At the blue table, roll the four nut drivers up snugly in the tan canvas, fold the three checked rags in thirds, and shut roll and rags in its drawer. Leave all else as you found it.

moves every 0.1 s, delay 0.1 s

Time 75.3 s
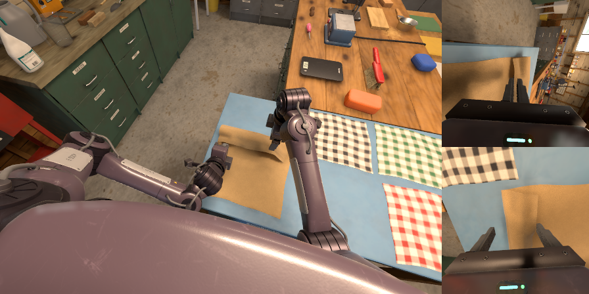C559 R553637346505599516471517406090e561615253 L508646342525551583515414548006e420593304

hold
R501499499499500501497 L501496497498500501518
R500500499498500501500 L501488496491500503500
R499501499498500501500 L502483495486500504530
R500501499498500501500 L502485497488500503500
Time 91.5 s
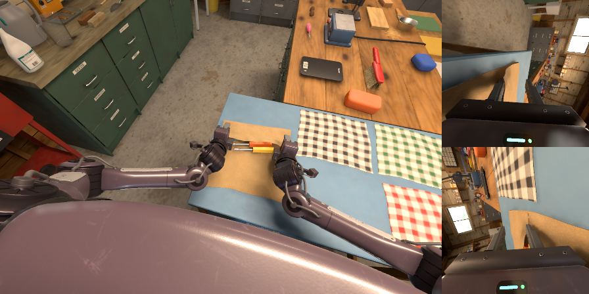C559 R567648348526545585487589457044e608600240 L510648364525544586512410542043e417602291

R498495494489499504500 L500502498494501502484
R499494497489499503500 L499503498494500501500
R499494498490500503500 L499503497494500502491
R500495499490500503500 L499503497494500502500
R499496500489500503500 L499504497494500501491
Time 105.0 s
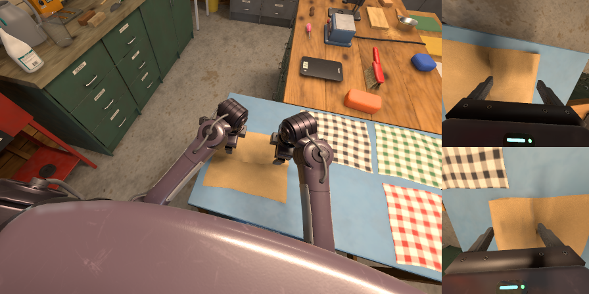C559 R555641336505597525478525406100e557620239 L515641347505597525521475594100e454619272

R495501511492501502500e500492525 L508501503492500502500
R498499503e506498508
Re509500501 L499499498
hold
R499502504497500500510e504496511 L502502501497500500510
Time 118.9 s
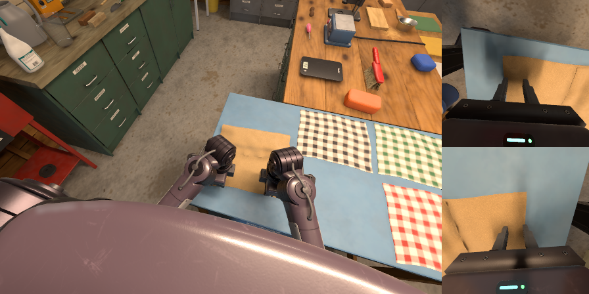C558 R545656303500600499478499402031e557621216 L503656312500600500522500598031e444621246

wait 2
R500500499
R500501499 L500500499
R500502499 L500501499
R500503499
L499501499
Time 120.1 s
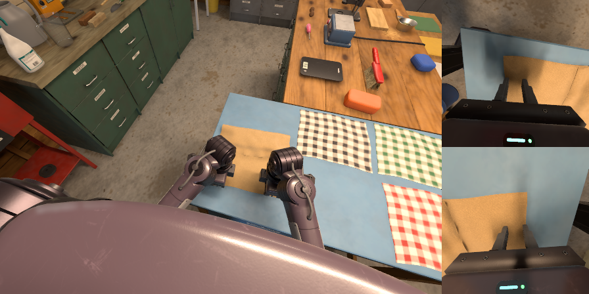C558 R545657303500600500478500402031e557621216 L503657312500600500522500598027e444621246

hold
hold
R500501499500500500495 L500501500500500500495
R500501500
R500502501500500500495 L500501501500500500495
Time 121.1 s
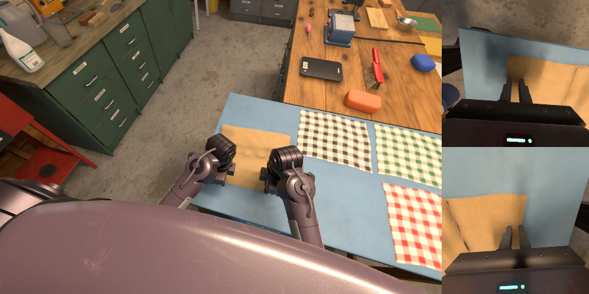C558 R546657305500600499478499402009e556621217 L504657313500600500522500598010e446621247

R500502501500500500497 L500502502501500500497
R500502501 L500501502
R501502502500500500495 L500501502500500500495
R501502502 L501502503
R501502502 L501502503
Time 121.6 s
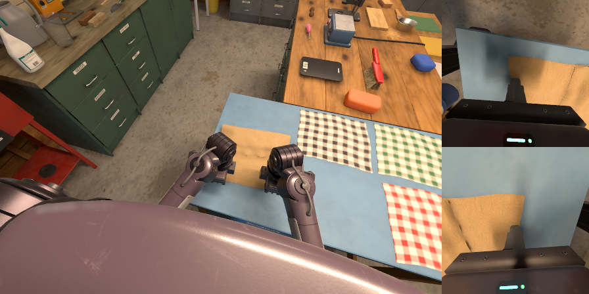C558 R546657306500600500478500402000e556621218 L504656314500600500522500598000e446621247

R501502502 L500501502
R501501502 L500501502
R500502501
R500502500 L500502501
hold
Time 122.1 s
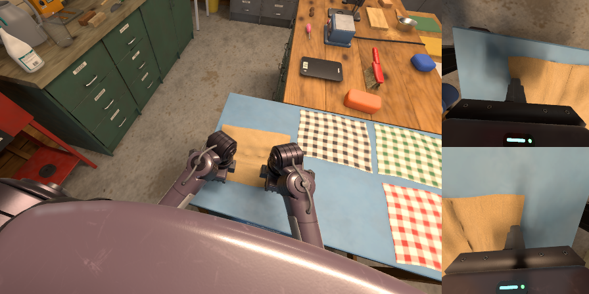C558 R546657307500600500478500402000e556621219 L504656315500600500522500598000e447621248

hold
hold
R500499499 L500499499
R500496499500500499510 L500496499500500500510
R500494500500500499508 L500494500501500500508
R500493499500500500527 L500493500501500500527
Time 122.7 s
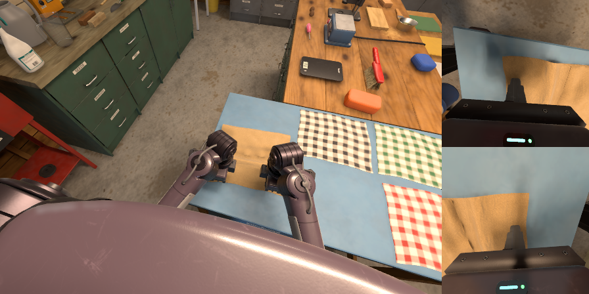C558 R546656307501600500478500402000e556621219 L504655315500600500522500598000e447621248

R500495499 L500495499
R500497500500500500540 L500497500500500500538
R500498501500500500538 L501498501
R500498501 L501498502
hold
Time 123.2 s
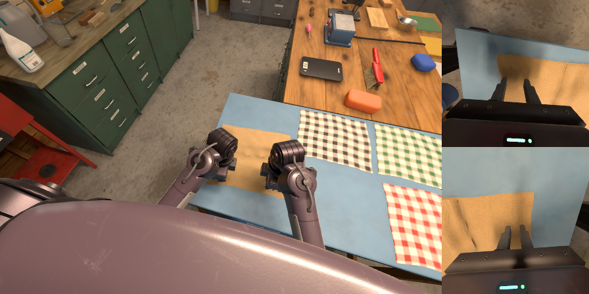C558 R546654307500600500478500402026e556621220 L504654316500600500522500598043e448621249

hold
R500499499
hold
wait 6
R499502497 L499502498
R499504496500501500497 L499505496500500500497
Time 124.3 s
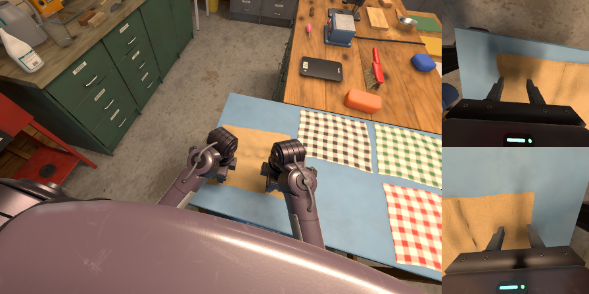C558 R546654307500600500478500402048e556621221 L505653316500600500522500598048e448621249

R499505495 L499506495
R499505495 L499505496
R499503497 L499503497
hold
hold
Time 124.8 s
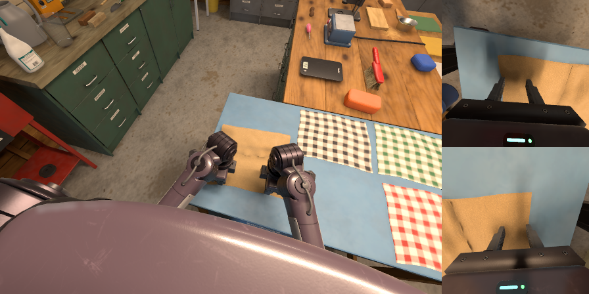C558 R546656306500600500477500403045e556621219 L504656315500600500522500598045e446621248

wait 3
R500500499
R500502499 L499501499
R500503499 L499502499
R500503499
R500503499 L500502499
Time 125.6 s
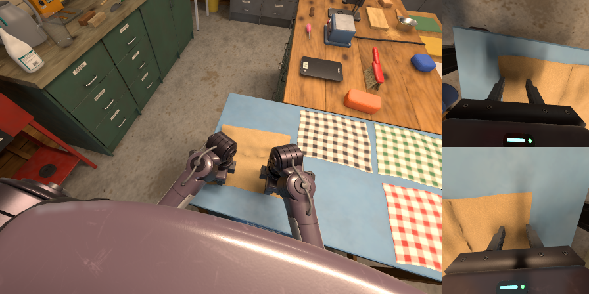C558 R546657306500600500477500403045e556621218 L504656315500600500522500598045e446621248

hold
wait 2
R500503499500500500496 L500503499500500501496
hold
L500502499500500500500
hold
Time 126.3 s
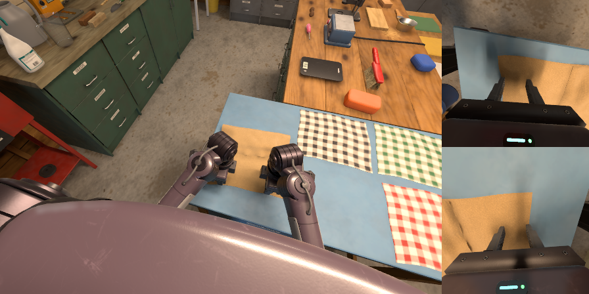C558 R546657306500600500477500403045e556621219 L504657315499600500522500598042e447621249

L500503500
hold
R500503499500500500495 L500503500500500500495
R500503500 L500502500
R500503501500500500495 L500502501500500500495
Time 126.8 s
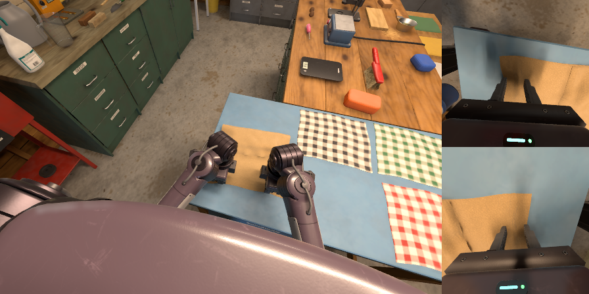C558 R546657306500600500477500403037e556621219 L504657315500600500522500598036e447621249

R500503501 L500503502
R500503501501500500495 L500503501501500500495
R501503502 L500502502
R501503502500500500495 L500503502500500500495
R501503502 L500503502
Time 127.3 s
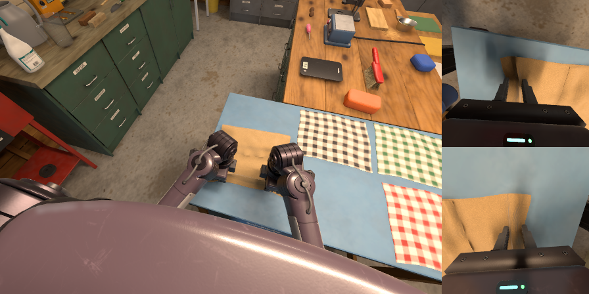C558 R546657307500600500477500403027e556621220 L504657316500600500522500598027e447621249

R501503502500500500495 L500502502500500500495
R501504502 L501502502
R500503502500500500495 L501502502500500500495
R501503502 L501503502
R501503502500500500496 L500503502501500500496
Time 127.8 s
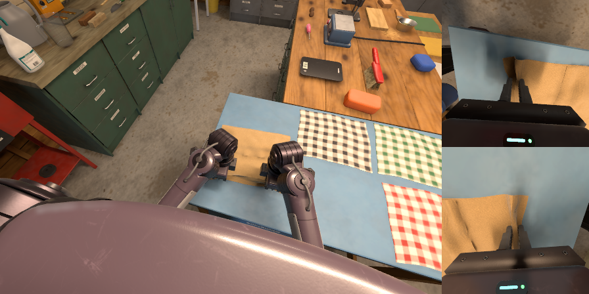C558 R546657309500600500478500403013e556621221 L505657317500600500522500598013e449621250

R501503502 L500502502
R501503502501500499496 L500503502500500500497
R501503502 L500503502
R501503502500500500495 L500503502
R501503502 L500503502
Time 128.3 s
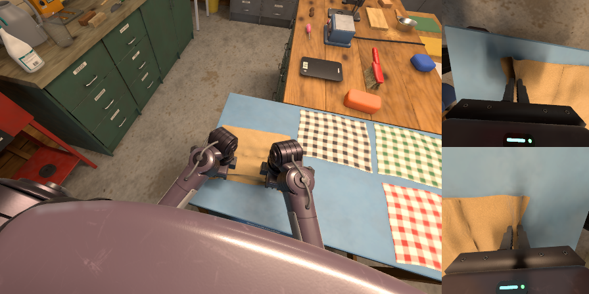C558 R547657310500600500478500402010e556621222 L505657319500600500522500598006e449621251

R501504502 L500503502
R501503502 L500503503
R501503502
L500503502
R500503501
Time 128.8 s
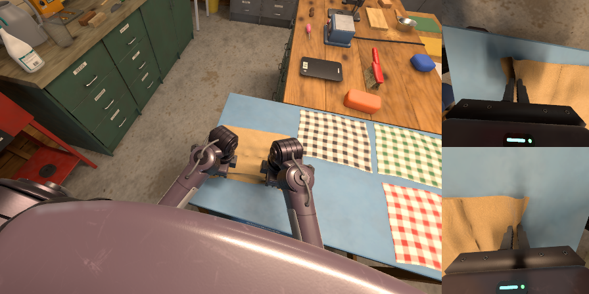C558 R547657311500600500478500402010e556622224 L505657320500600500522500598006e450621252

L500502501
hold
L500502500500500500495
hold
hold
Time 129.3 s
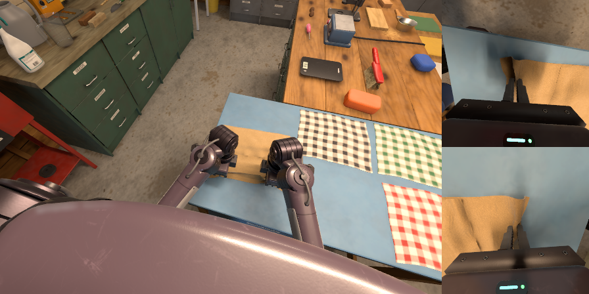C558 R547657311500600500478500402010e556621224 L505656320500600500522500598005e450621252

hold
hold
hold
R502501499 L500501500501500501500
R503500499 L501500500
R502500500
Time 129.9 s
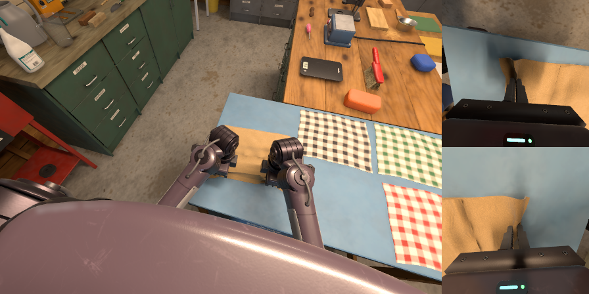C558 R547657311500600500478500402010e556621223 L506656320499600500522500598002e450621252

hold
hold
hold
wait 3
R501493500504501499500 L500493500504501499500
R501487502508501498500 L501487501507501498500
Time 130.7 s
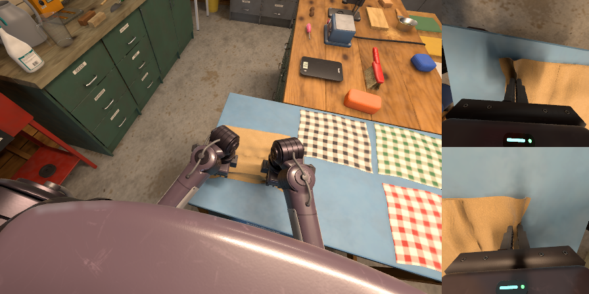C559 R547656311500600501478501403010e556621223 L506656320500600501522499598002e450621252

R501485503509500498500 L501484502508500498500
R501485503508500498500 L500484503509500498500
R500486503508500498500 L501485503509500498500
R501486505509500498500 L501486504508500498500
R501485505509500498500 L501485505509500498500
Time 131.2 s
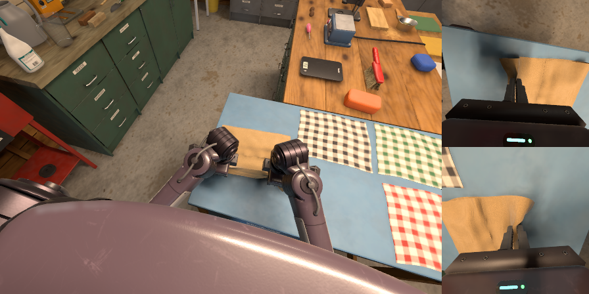C558 R548648313504598517478518404010e561621220 L506648322504598517522482596002e442621253

R501485505509500498500 L501485506509500498500
R501486506508500498500 L501485506509500498500
R502486507508500499500 L502485506509500498500
R502486507508500499500 L502486507508500499500
R502487507508500498500 L502487508507500499500
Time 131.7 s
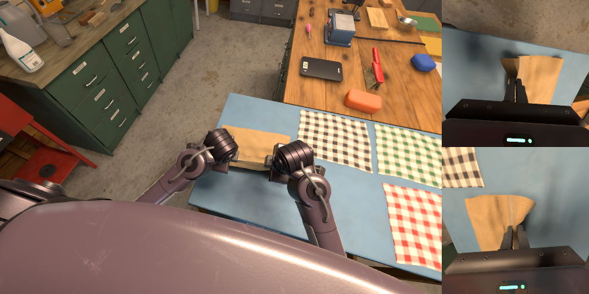C558 R549640317507594533478534408010e569621218 L507640326507594534521466592002e433619259

R502487508508500498500 L502487509507500498500
R502487509507500498500 L502486508507500498500
R502487508506500499500 L502486509506500498500
R502487509505500499500 L502488510505500499500
R502489510504500499500 L502489510504500499500
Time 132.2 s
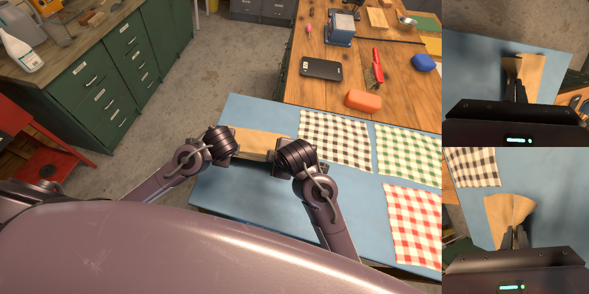C558 R550633322510589545480546414010e577619220 L508632331510589545520454587002e429618266

R503490510 L502490510503500500500
R503491510502500500500 L502490510502500500500
R502491510 L502491510502500500500
R502491510501500499500 L502491511
R502491511 L502491512
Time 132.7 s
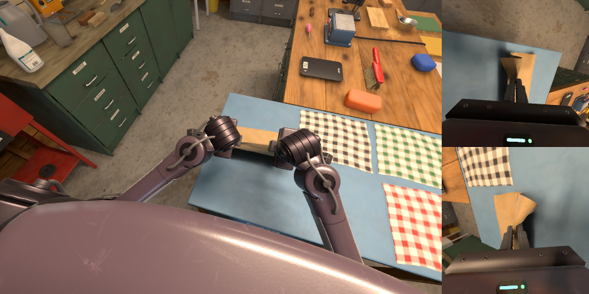C558 R551628328511587548480550415010e576619225 L510627337510587549520450584002e432617270

R503492512 L503492511
R503493511 L503493512
R503494511501500500500 L503493512
R502494511 L502494512
R503494512500500500500 L502494512
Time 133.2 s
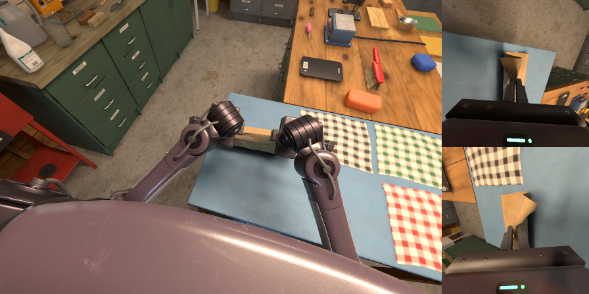C559 R553624335511587549480550416010e572620232 L512623344510587549520450585002e439618273

R503495512499500500500 L503496512500500500500
R502497512 L503497512499500500500
R503497512499500500500 L502497513499500500500
R503497512498500501500 L503496512499500500500
R503497511 L502496511499500500500
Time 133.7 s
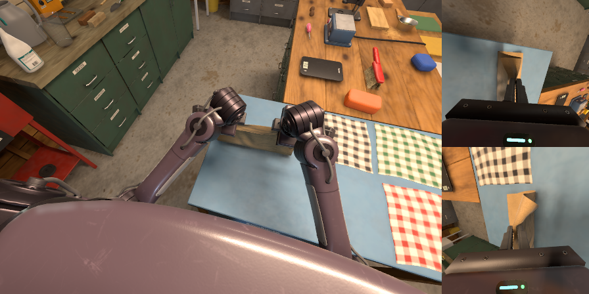C559 R555623342511587547480549415010e569619240 L513622351510588547520452585002e446618276

R501498507 L501498506
hold
hold
hold
hold
